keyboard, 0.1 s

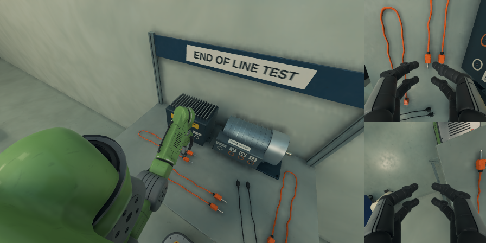R 577 660 -101, 0 100 0, -63 0 78, 26, tips 18 -21 146, 18 21 146, -18 21 146, -18 -21 146. L 14 661 436, 3 100 -1, 51 0 86, 26, tips 18 21 146, 18 -21 146, -18 -21 146, -18 21 146. Base. Head 34 45. Camera 788, 0 71 70, 100 0 0

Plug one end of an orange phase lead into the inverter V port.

B 8 3 0.4
